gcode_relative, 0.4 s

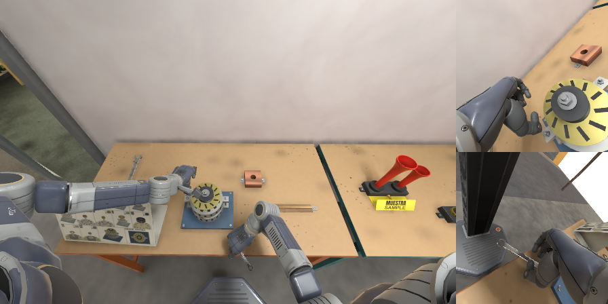R 280 -44 15, -1 2 -100, -56 83 2, 9, tips 17 30 106, 18 64 108, 7 44 74, -10 40 66, -21 39 59. L 501 154 167, 13 -3 -99, -96 25 -14, 20, tips 17 -22 107, 17 -71 108, 6 -43 74, -10 -40 66, -22 -39 59. Base. Head 0 50. Camera 110 1 837, 64 0 -77, 0 -100 0

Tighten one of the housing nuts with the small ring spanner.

T1 G91 G1 X-1.3 Y-1.4 Z-13.2 A0.0 B0.1 C0.5 S9.4
T2 G91 G1 X0.0 Y0.0 Z0.0 A0.0 B0.0 C0.0 S20.3
